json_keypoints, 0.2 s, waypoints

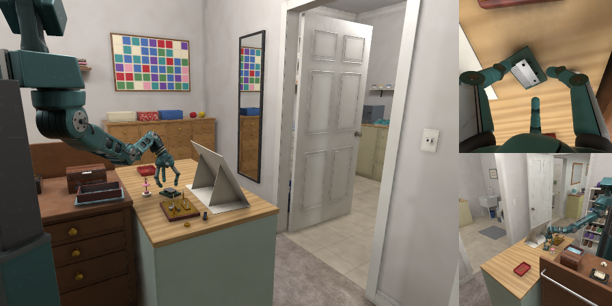R 638 94 72, 0 0 -100, -29 96 0, 76, tips 0 -54 153, 26 15 155, -47 27 153. Base. Camera -422 -773 545, 88 42 -23, 43 -90 1
{"arm": {"points": [638.2, 93.8, 191.9, 651.8, 47.6, 72.0, 624.3, 139.6, 71.9], "thumb": [0.0, -54.4, 153.0], "index": [26.2, 15.1, 154.9], "middle": [-46.9, 27.1, 152.6]}, "base": [0.0, 0.0, 0.000]}

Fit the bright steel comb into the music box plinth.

{"arm": {"points": [637.3, 93.2, 171.8, 650.5, 49.1, 51.9, 624.3, 137.0, 51.8], "thumb": [0.0, -54.6, 153.0], "index": [20.2, 12.1, 153.9], "middle": [-46.4, 27.3, 152.6]}, "base": [0.1, 0.0, 0.000]}
